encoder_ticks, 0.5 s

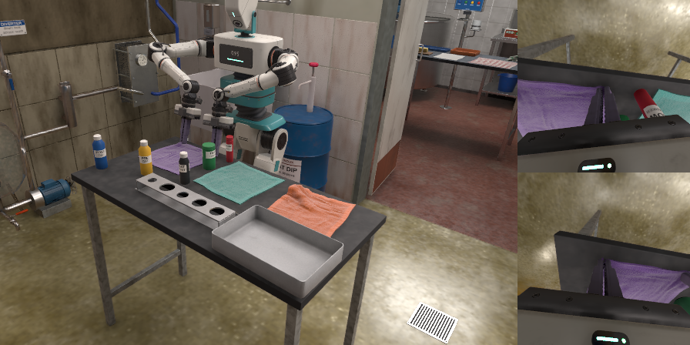R joints 92 21 -112 103 -110 67 -89, 470 -63 18, 26 0 -97, 4 100 1, 4. L joints 93 31 -114 106 70 -68 94, 479 139 18, 26 6 -97, -22 97 0, 5. Torso joints 392. Base. Camera 1808 1256 791, -75 -49 -45, -56 83 3
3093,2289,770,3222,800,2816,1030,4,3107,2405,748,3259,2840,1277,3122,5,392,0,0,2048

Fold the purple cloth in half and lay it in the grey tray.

3132,2306,796,3230,847,2841,998,0,3155,2405,764,3261,2899,1253,3097,7,392,0,0,2048
